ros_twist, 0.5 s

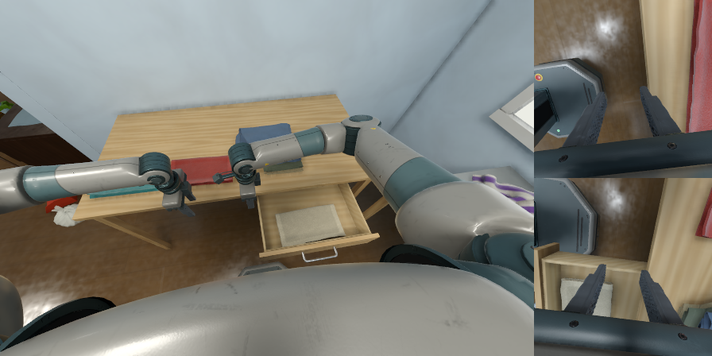R 445 9 879, 2 -1 -100, 100 0 2, 55. L 446 239 879, 2 -1 -100, 100 0 2, 55. Base. Head -9 57. Camera 125 -8 1524, 53 -8 -84, -15 -99 0

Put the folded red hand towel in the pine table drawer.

right_twist: {linear: {x: 0.125, y: 0.103, z: 0.002}, angular: {x: -0.01, y: -0.08, z: -0.02}}
right_gripper: {position: 0.064}
left_twist: {linear: {x: 0.128, y: 0.102, z: 0.001}, angular: {x: -0.01, y: -0.08, z: -0.02}}
left_gripper: {position: 0.064}
cmd_vel: {linear: {x: 0.000, y: 0.000}, angular: {z: 0.000}}
head: {pan: 0.00, tilt: 0.00}
